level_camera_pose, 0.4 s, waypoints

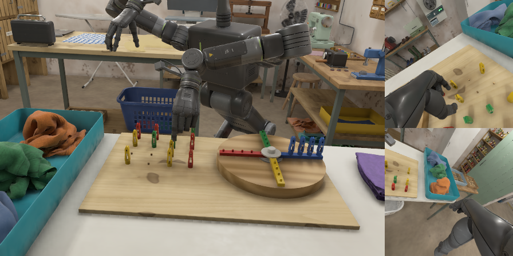R -246 237 1235, 0 100 0, -62 0 -78, 96, tips 15 -12 123, 21 106 124, 4 106 125, -13 107 122, -28 104 102. L -33 416 858, -15 99 1, 4 0 100, 22, tips 15 -21 124, 15 -73 126, 6 -44 74, -10 -40 66, -22 -39 60. Base. Camera 510, 2 42 91, 100 -4 0
R439559559500600500438500422096t500500500i500500500m500500500r500500500l500500500 L492604465485599501504500600022t500500500i500500500m500500500r500500500l500500500 B500500500

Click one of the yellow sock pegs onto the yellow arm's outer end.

L489605465484599500504500600022i499499499
